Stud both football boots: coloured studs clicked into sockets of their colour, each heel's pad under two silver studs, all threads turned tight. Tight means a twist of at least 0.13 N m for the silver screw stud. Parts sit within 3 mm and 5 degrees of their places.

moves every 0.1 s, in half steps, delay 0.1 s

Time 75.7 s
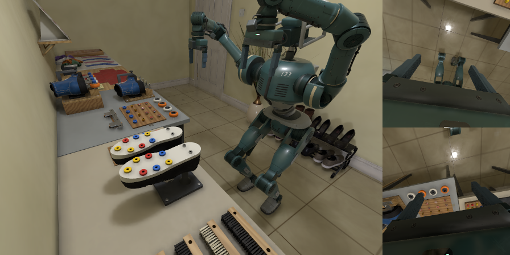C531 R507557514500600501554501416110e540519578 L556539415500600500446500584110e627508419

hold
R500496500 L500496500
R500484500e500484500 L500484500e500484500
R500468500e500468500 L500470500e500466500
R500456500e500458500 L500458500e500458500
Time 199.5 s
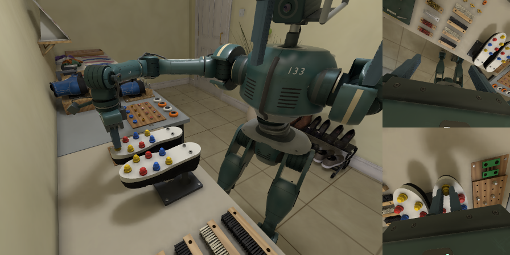C531 R440589371500600500446500584015e456543445 L533511308500600500426500568110e601481330

R500528500
R500530500502500499500
R501534502
R500526503
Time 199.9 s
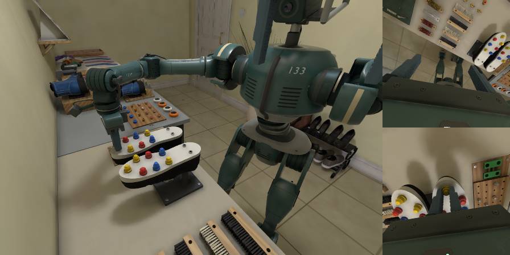C531 R440590371499600499447500585015e456544445 L533511308499600500426500568110e601480330

R500514503
R500506503e498496501
R501498502e501492502
R500496500
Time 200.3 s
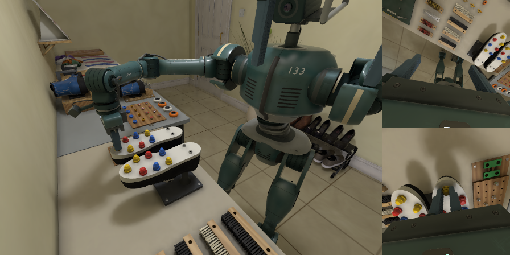C531 R440590371500600500446500584015e456543445 L533512308500600500426500568110e601481330

hold
hold
hold
R501496502500500500540
R501496502500500500540
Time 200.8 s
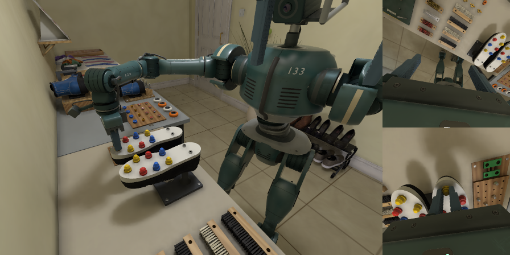C531 R440590371500600500446500584017e456543445 L533511308500600500426500568110e601481330

R500498500499500498540
R500502500499500498540
R500502500500500500532
hold
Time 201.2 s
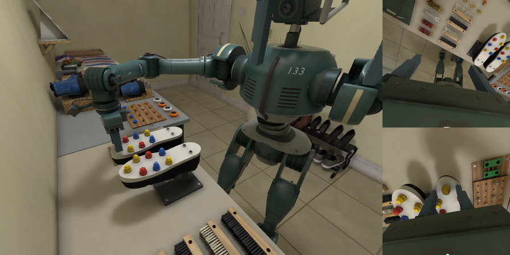C531 R440590372500600500447501584053e456543445 L533511308500600500426500568110e601481330

hold
hold
hold
hold
R500488500
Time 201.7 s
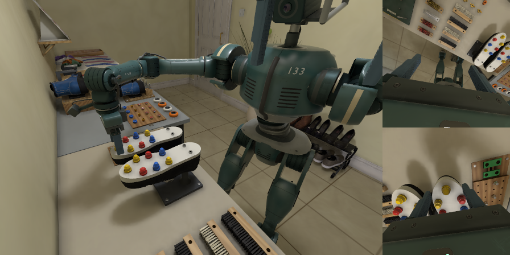C531 R440590371500600500446500584071e456543445 L533511308500600500426500568110e601481330

R498464501
R493452520
R483460553
R473476581
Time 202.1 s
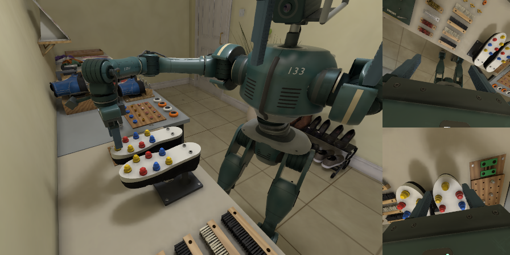C531 R438582375500600500446500584071e456540449 L533511308500600500426500568110e601481330

R469492591
R470512590
R471528587
R470544583
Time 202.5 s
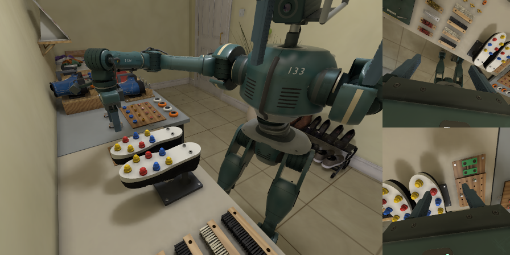C531 R432582394500600500447500584071e458541466 L533511308500600500426500568110e601481330

R474558575
R480572563
R483582548500502500500
R487588535
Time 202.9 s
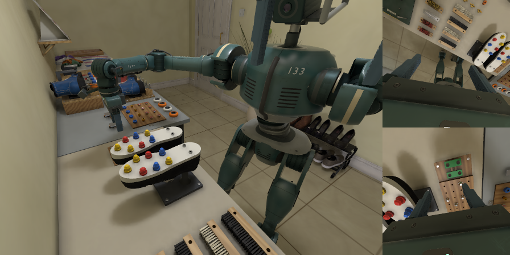C531 R426596410500600500447500585071e461545477 L533511308500600500426500568110e601481330

R491588524
R495578516
R496564508
R498548504e498506494
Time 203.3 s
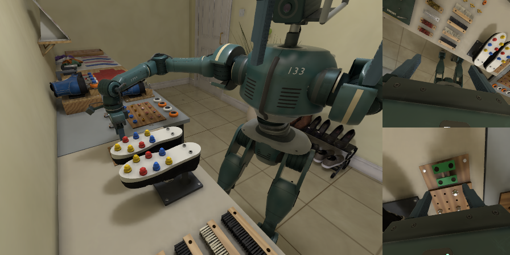C531 R425614415501600500447500585071e462549479 L533511308500600500426500568110e601481330

R500528500e499496498
R500514500e500498500
hold
hold
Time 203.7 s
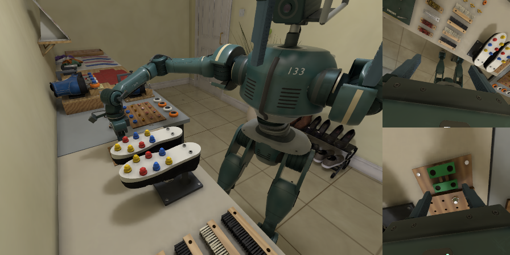C531 R424620415501600500447500585071e462549479 L533511308500600500426500568110e601481330

hold
hold
R500516497
R500532497501500502500
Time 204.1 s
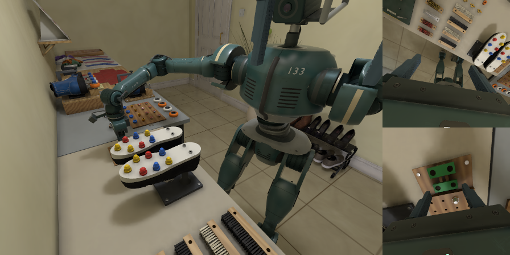C531 R424621415500600500447500585071e462549478 L533511308500600500426500568110e601481330

R502532499
R500522500
R500512500
hold
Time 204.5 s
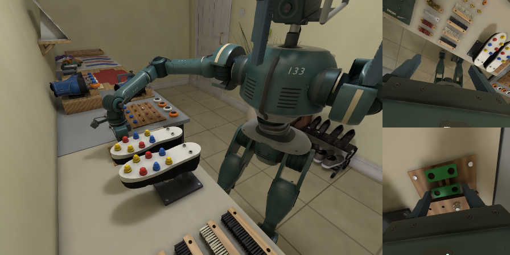C531 R425626415500600500447500585071e461551477 L533511308500600500426500568110e601481330

hold
hold
R500498500500500500460
R500498500500500500460
R500500500500500500460
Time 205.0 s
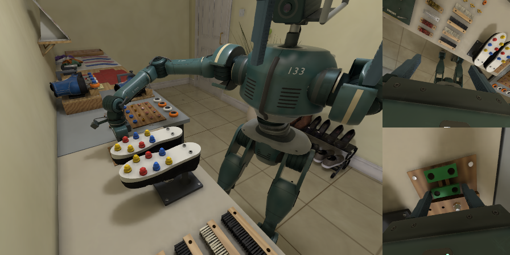C531 R425626415500600500447500585062e461551477 L533511308500600500426500568110e601481330

R500500500500500500460
R500500500500500500490
R500500500500500500490
R500486500500500500490
R502462499
